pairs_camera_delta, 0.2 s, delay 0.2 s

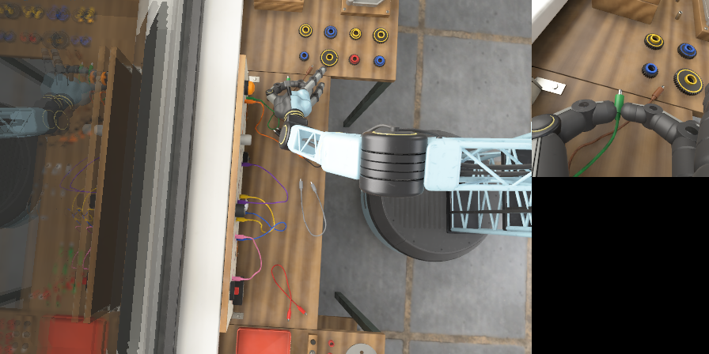R 76 -303 1441, -4 -70 71, 99 -14 -9, 4, tips 0 -17 158, 30 110 169, 0 11 161, -30 102 173. Base. Camera 1467, 1 -9 -100

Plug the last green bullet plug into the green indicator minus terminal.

position x=+10 y=+5 z=-49 rotation rx=+0.4 ry=-2.9 rz=-12.1 grip=-4 thumb thumb_x=+0 thumb_y=+8 thumb_z=-5 index index_x=+0 index_y=-2 index_z=+1 middle middle_x=+0 middle_y=-14 middle_z=-9 ring ring_x=+0 ring_y=-6 ring_z=+3 | base forward=+0 left=+0 turn_left=+0.0
